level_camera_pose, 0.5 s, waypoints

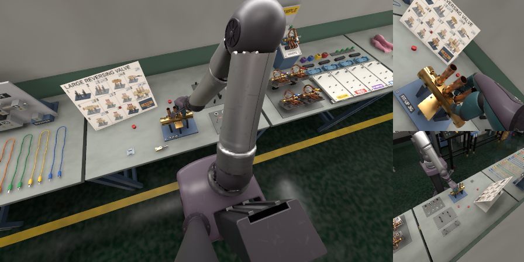R -83 673 463, -2 100 4, -59 -4 81, 20, tips 15 28 124, 21 63 126, 4 64 126, -13 57 122, -27 59 109. Base. Camera 822, 0 89 46, 100 0 0
R479668366498600504441496581020t500500500i500500500m500500500r500500500l500500500 B500500500

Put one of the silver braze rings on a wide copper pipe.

R479668366498600504441496581031t500494500i500505500m500506500r500510500l500509500
